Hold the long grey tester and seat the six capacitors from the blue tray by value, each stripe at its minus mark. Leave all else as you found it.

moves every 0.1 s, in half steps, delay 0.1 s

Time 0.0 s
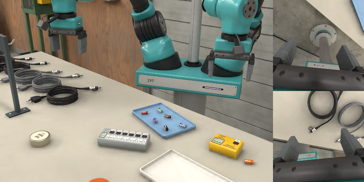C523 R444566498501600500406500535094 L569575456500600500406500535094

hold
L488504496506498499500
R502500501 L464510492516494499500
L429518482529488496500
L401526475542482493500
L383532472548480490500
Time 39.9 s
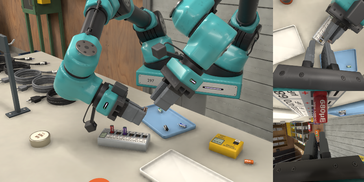C523 R504588418588546488511504599009 L510576414438578490474491596018

R500498497508504496500 L466500513
hold
hold
hold
hold
L497502500499504502500
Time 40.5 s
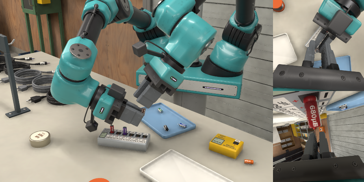C523 R504588418589544488514498599009 L504576416438578490474491596018

L496508502499506502500
L496514502499508502500
L496516502499508502500
L496516502
L496512502500502500500
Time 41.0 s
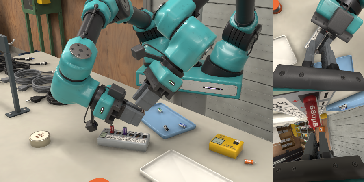C523 R504588418589544488514498599009 L503579416436577493480492598018

L499508502
L500504500500500500482
hold
hold
hold
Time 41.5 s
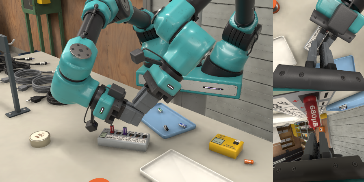C523 R504588418589544488514498599009 L502580417436577493480492598009

R500500500500500500513
hold
hold
hold
R500500500500500500540
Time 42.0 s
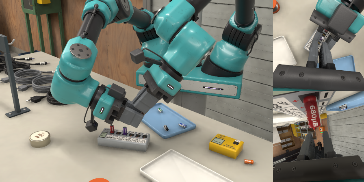C523 R504588418589544488514498599022 L502580417436577493480492598008

R494498501500500500540
R487498501502500501537
R473502503501502508500
R462508505503504519500
R454512507505506531500
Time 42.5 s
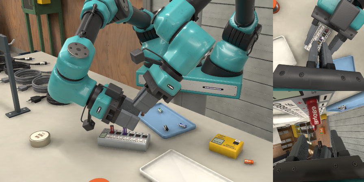C523 R500588418587548488515498599062 L502580417436577493480492598008

R450518509507508539500
R448522508506510543500
R448522508506510543500
R459518506505508538500
R472512505503506527500
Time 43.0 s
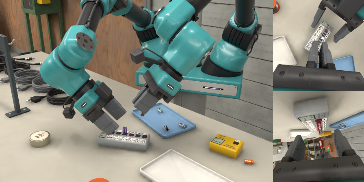C523 R486593421564576486523498597068 L502580417436577493480492598008

R486508502502504514500
R494504501501502506500
hold
hold
R500508500 L502502497507490490500
